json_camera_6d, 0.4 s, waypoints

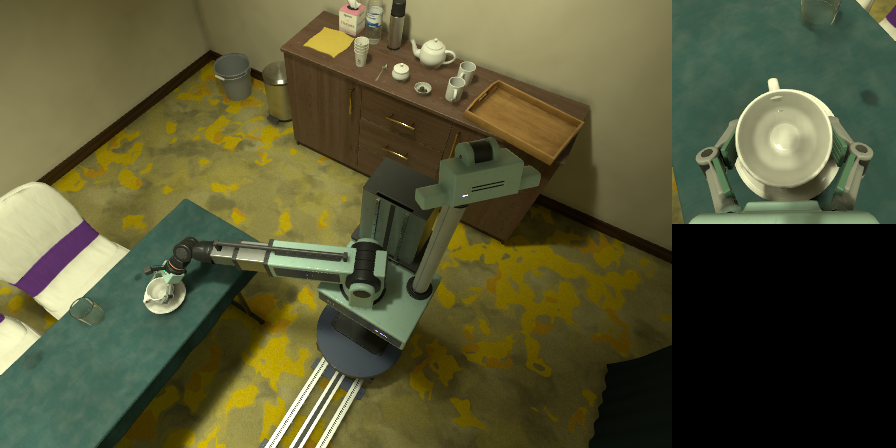R -646 247 1463, -59 71 39, -54 -71 45, 86. Base. Camera 2180, 0 -54 -84
{"arm": {"position": [-0.646, 0.247, 1.463], "rotation": [-0.592, -0.058, -0.804, -0.544, -0.707, 0.452], "gripper": 0.086}, "base": [0.000, 0.000, 0.000]}

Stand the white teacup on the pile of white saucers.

{"arm": {"position": [-0.645, 0.251, 1.475], "rotation": [-0.594, -0.057, -0.803, -0.542, -0.709, 0.451], "gripper": 0.076}, "base": [0.000, 0.000, 0.000]}
